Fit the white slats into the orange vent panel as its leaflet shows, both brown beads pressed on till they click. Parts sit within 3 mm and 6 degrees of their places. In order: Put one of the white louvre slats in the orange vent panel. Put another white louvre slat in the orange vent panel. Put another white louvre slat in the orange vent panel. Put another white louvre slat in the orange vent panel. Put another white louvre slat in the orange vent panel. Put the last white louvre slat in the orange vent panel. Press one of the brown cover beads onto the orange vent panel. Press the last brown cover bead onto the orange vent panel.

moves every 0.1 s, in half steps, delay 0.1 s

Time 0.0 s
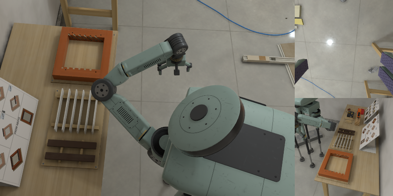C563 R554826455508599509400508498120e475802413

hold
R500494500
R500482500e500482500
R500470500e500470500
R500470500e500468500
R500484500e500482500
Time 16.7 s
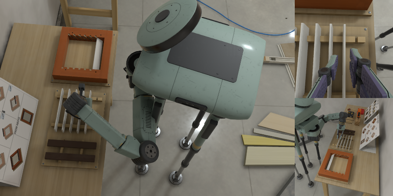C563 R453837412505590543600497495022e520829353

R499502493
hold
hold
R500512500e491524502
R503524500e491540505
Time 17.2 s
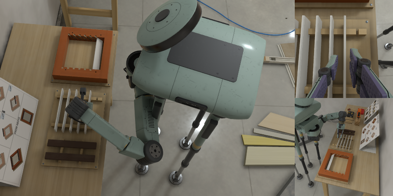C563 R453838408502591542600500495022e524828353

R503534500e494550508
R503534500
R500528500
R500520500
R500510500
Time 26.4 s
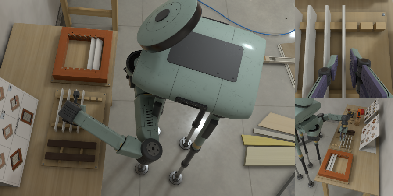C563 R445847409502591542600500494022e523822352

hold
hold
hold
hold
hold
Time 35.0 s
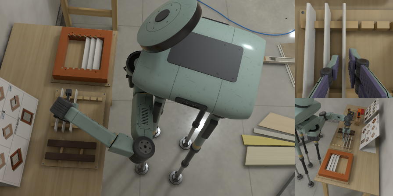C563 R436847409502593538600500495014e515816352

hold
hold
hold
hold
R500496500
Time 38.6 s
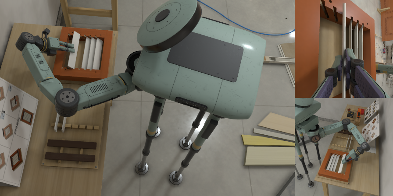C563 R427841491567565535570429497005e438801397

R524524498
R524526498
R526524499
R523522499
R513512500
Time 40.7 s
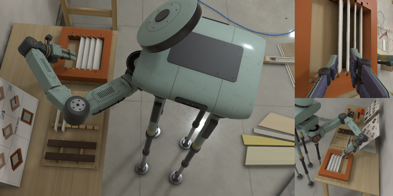C563 R428835473554578532582443497022e449793384

R501494392493504529500
R499502391495504531500
R498508392493504529500
R498510392493504529500
R499510391493504529500e595508454
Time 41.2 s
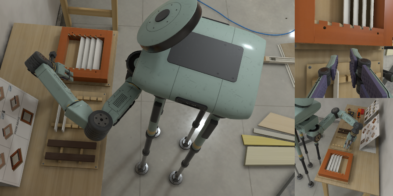C563 R428834443531591526595469497022e472790368

R499510391493504529500e599510459
R499510396493504529500
R498508402493502529500
R499506425494502521500
R500504448496502514500
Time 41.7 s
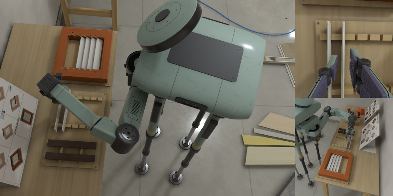C563 R428837415505598521600496496022e498795357

R499504474
R499502493498500501500
hold
hold
R501512502
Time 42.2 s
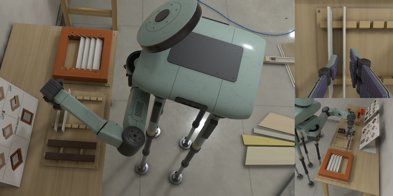C563 R428837410501598519600500495022e504797355

R501524502
R501534502
R500536500
R500528500
R500518500
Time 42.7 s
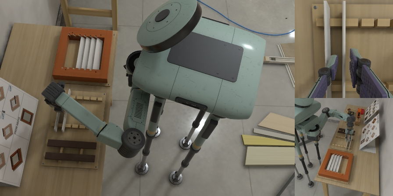C563 R428845411501598519600500495022e504801354

R500508500
hold
hold
R500500500501500502478
hold
R500500500500500500500
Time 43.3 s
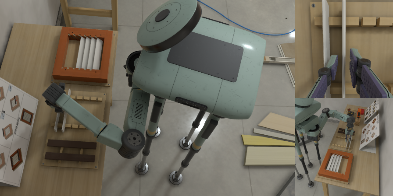C563 R428846411501598520600500495022e504802354

hold
hold
hold
hold
hold
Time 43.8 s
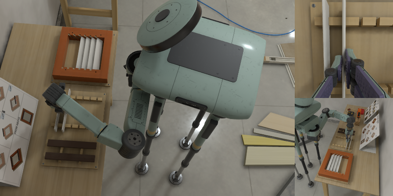C563 R428846411501598520600500495005e504802354

hold
hold
R500488500
R500468500500500497500
R497446505499500493500
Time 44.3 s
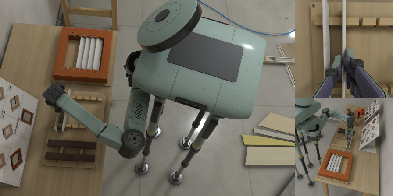C563 R428845411501598520600500495005e504802354

R494428515498500488500
R488434539499500483500
R484460571499500477500e417446536
R481486595499500474500
R478498605498500473500
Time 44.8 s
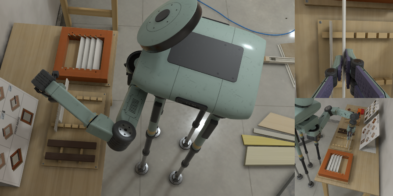C563 R426831419513597519599487495005e492790360

R478502605500500472500
R480504606500500472500
R481506605499500474500
R480506603499500474500
R480506600499500474500e412504579
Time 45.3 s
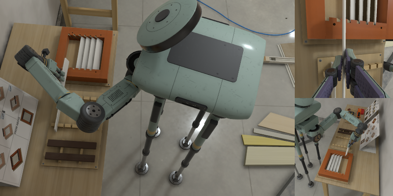C563 R420831448539591517592461495005e462785376

R481508605500500472500
R481508605499498474500
R481508605499498474500
R486512595501500476500
R494516592500500479500
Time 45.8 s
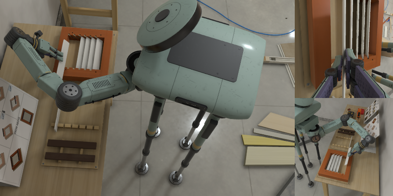C563 R415833476561578516579439496005e439790400

R504518570500500484500
R513520547501498492500
R512516524500498497500e496504508
R508508509
hold
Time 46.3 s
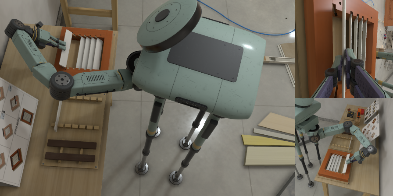C563 R416837492570569515571429496005e431796414

hold
hold
hold
R503506500
R507512499502500499500
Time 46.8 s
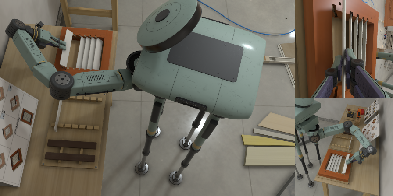C563 R416838492570570516571429496005e431796413

R512514498
R513512500
R516516500
R518520500
R521522498
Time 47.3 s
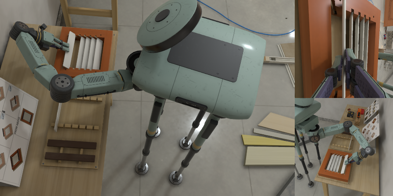C563 R420842492571569516570429496005e432798411

R521522498
R521522498
R520520499
hold
R503504500
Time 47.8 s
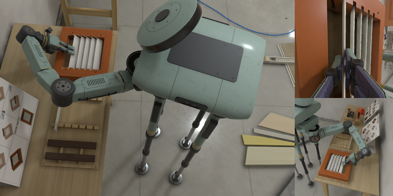C563 R426847492571569516570429496005e433800407

R500500500
hold
R500500500500500500510
R500500500500500500506
hold
hold
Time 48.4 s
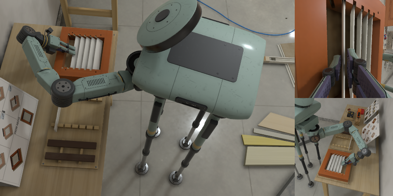C563 R426847492571569516570429496012e433800407

R497498500
R486484502
R475468498500500500510
R472458476500500506500
R476454450499500514500e525458471
R487460422498500523500e544448444
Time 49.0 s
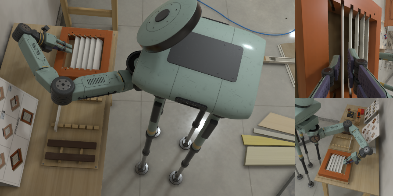C563 R421841490569570516571430496017e433797408

R496468402499502527500e561452423
R499476393499502530500
R501484392499502530500
R499494391497502531500
R498502392497502531500
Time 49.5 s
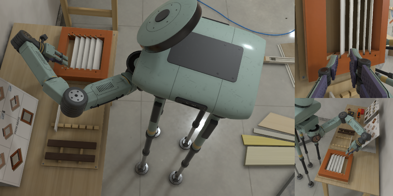C563 R420833464550585515587450496022e449786388

R498508389499502530500e590492427
R501510392499502530500
R499508393498502528500
R499508393498502528500
R499508393499502530500
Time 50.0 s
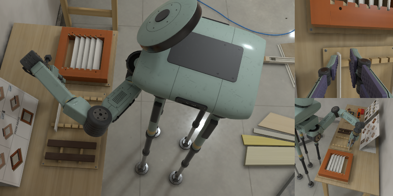C563 R419835435523596514597477495022e474785369

R500508401498500528500
R499506425497500521500
R500504450498500513500
R499502477498500507500
R499500493
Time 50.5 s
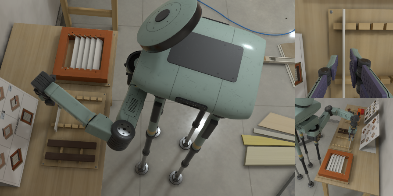C563 R419837412502599513600499495022e494791358

hold
hold
R501514502
R501526502
R501534502e505508496
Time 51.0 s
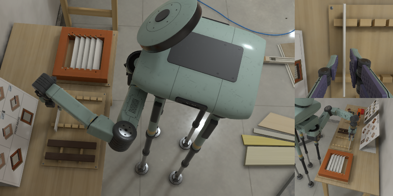C563 R419839411501599512600500495022e495792358

R500534500
R500528500
R500518500
R500508500
R500502500
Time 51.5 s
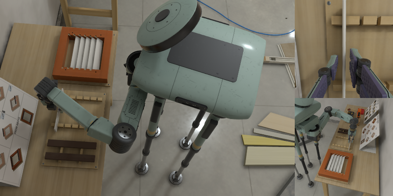C563 R419846411501599512600500495022e496794357

hold
R500500500503500500478
hold
R500500500500500500500
hold
hold
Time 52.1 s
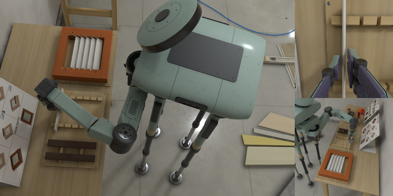C563 R419846411500599513600500495009e496795357

hold
hold
hold
hold
hold
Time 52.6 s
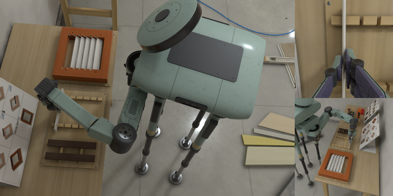C563 R419846411501599513600500495005e496795357

R500488500
R500468500500500497500
R497446505499500493500
R494428515498500488500
R490434537499500483500
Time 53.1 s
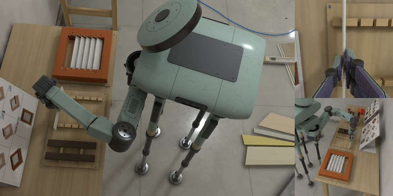C563 R419839412503599513600498495005e494792358

R486462570499500477500
R482486594499502474500
R480498603498502473500
R480502603498500473500
R483504604498498473500e405494570
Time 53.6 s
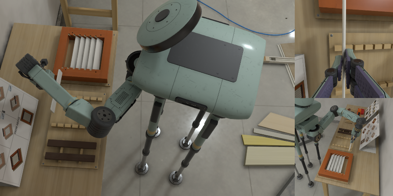C563 R415830431524597511597477494005e472783371

R483506604499500474500e410500576
R481506605501500473500e411512580
R481508605500500472500e416518587
R483508604499500474500
R484508602499500474500
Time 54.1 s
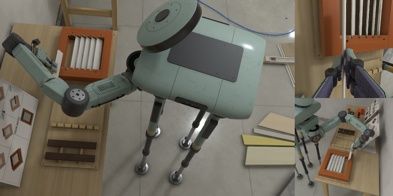C563 R410831460549587510587451495005e446785393

R484508602499500474500
R487512600499500474500
R496516592499498477500
R505520571500498484500
R513520544
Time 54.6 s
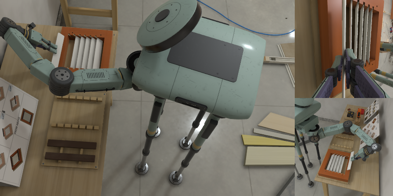C563 R407834487568573509573432496005e430794419

R514514522502500499500
R506506508
R501502502
hold
hold
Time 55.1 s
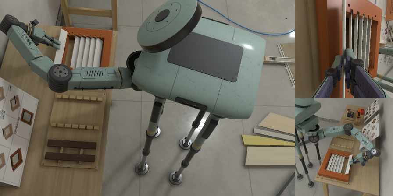C563 R409837493570570509571430496005e428797423

R504506499
R508512501500498500500
R510514499
R512512498e502498490
R513514500500500500500e504498489
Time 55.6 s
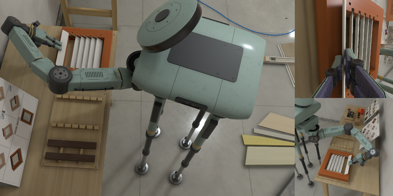C563 R411839493571570509571429497005e428798421

R514514498e502498490
R510510499
hold
hold
R500500500500500500510
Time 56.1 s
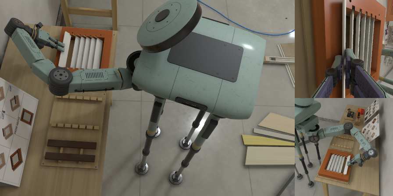C563 R413842493570570509571429497005e429797419

R500500500500500500506
hold
hold
R497498500500500500534
R492486496500498503500
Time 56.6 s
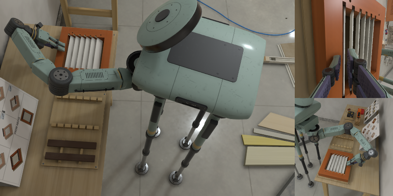C563 R413842493571570509571429497012e429797419

R488474495500492506500
R493474488499482511500
R500482482500476516500
R503486476500472518500
R503486476500470521500
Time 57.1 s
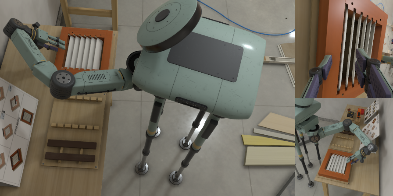C563 R412837490561577518577437508046e433792412

R505486478500468521500e544474431
R503488476498468520500e543490433
R503488476500470518500e541500437
R503486476500470518500e541504440
R503486476500470521500e542506441
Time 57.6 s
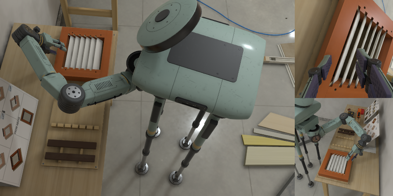C563 R413833483538587532582452532046e444787394

R503486476500470521500e541508447
R502488472500470518500e543512448
R499492464500472518500e544512450
R495496454498470520500e554504449
R490498445498470520500e567492449
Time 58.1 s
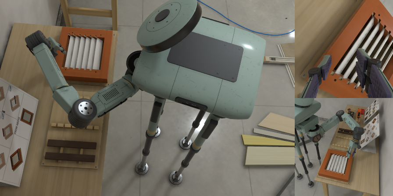C563 R413830475510592539577468555046e456789380

R486504434498470520500
R482508426500470521500
R480510420501470520500
R480510417498470520500
R480512417498470520500
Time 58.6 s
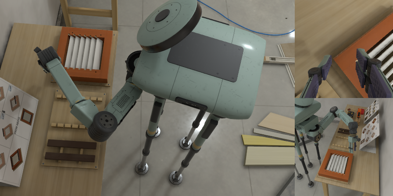C563 R409832456481591537563482576046e476788366

R480512417498470520500
R479512416498470520500
R479510416500470521500
R480510417500470521500
R480512417498468520500
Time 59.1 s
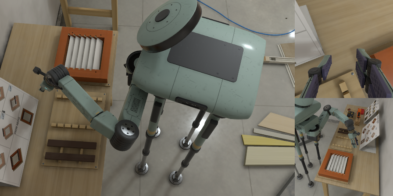C563 R403835433455585527541493591046e497790358

R480512417498468520500
R481510419498470520500
R481510419498472520500
R484510425497474518500
R488508442499478514500
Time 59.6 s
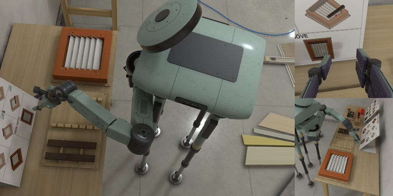C563 R398838411434575511515499599046e513793356

R491504461501484510500
R495502478500492506500
hold
hold
hold
